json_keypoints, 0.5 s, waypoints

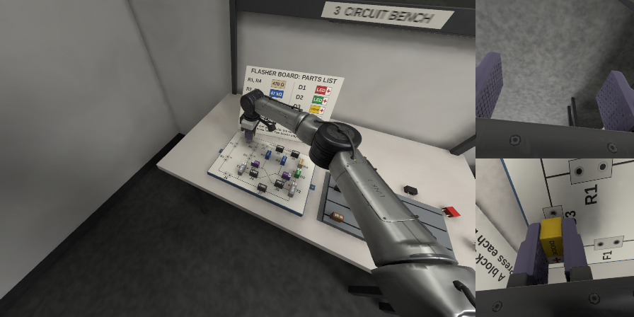R 701 -316 39, 0 0 -100, -62 79 0, 17. L 526 452 264, 0 0 -100, 64 -77 0, 94. Base. Head -25 52. Camera 228 -32 556, 56 -26 -79, -42 -91 0
{"right": {"points": [701.0, -315.5, 159.0, 712.1, -330.3, 39.0, 689.1, -301.1, 39.0]}, "left": {"points": [525.3, 451.7, 383.8, 562.3, 408.0, 263.9, 489.3, 495.6, 263.8]}, "base": [0.0, 0.0, 0.000], "head": [-0.435, 0.906]}

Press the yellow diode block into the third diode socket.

{"right": {"points": [701.0, -315.5, 145.8, 706.9, -323.6, 25.8, 694.4, -307.7, 25.9]}, "left": {"points": [525.3, 452.0, 384.2, 562.3, 408.4, 264.3, 489.2, 495.9, 264.1]}, "base": [0.1, 0.0, 0.000]}
